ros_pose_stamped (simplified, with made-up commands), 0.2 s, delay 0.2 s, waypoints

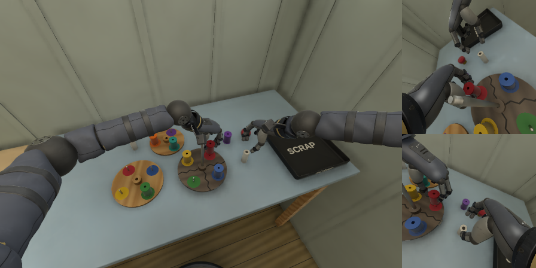R 545 -179 114, -9 29 -95, 96 28 0, 42, tips 15 18 125, 23 75 126, 7 76 126, -10 41 65, -21 39 60. L 553 -36 96, 0 0 -100, -49 87 0, 26, tips 15 -26 124, 24 -66 125, 7 -68 125, -10 -40 61, -21 -39 55. Base. Head 0 48. Camera 129 0 629, 67 0 -74, 0 -100 0
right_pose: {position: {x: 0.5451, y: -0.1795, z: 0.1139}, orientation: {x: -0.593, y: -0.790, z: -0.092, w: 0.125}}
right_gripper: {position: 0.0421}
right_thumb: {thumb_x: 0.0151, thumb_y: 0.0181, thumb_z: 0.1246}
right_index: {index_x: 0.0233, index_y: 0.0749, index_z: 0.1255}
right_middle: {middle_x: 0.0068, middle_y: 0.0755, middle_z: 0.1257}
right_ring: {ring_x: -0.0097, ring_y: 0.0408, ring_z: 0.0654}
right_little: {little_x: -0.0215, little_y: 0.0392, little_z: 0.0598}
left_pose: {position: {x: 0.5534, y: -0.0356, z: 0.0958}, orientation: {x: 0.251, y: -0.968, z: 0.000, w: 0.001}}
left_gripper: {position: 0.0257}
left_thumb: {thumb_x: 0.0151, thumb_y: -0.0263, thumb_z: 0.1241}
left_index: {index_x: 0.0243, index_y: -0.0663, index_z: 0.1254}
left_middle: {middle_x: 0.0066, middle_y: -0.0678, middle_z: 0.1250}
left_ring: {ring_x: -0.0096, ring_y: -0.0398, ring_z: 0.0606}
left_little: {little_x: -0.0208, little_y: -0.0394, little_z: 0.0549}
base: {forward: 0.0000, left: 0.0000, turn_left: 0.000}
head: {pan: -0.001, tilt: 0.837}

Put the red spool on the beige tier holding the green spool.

right_pose: {position: {x: 0.5446, y: -0.1794, z: 0.1137}, orientation: {x: -0.591, y: -0.792, z: -0.093, w: 0.124}}
right_gripper: {position: 0.0420}
right_thumb: {thumb_x: 0.0152, thumb_y: 0.0181, thumb_z: 0.1246}
right_index: {index_x: 0.0233, index_y: 0.0750, index_z: 0.1255}
right_middle: {middle_x: 0.0067, middle_y: 0.0756, middle_z: 0.1257}
right_ring: {ring_x: -0.0098, ring_y: 0.0408, ring_z: 0.0650}
right_little: {little_x: -0.0207, little_y: 0.0390, little_z: 0.0594}
left_pose: {position: {x: 0.5446, y: 0.0108, z: 0.1499}, orientation: {x: 0.251, y: -0.968, z: 0.003, w: -0.001}}
left_gripper: {position: 0.0113}
left_thumb: {thumb_x: 0.0169, thumb_y: -0.0443, thumb_z: 0.1188}
left_index: {index_x: 0.0231, index_y: -0.0582, index_z: 0.1236}
left_middle: {middle_x: 0.0063, middle_y: -0.0588, middle_z: 0.1219}
left_ring: {ring_x: -0.0096, ring_y: -0.0407, ring_z: 0.0569}
left_little: {little_x: -0.0210, little_y: -0.0403, little_z: 0.0523}
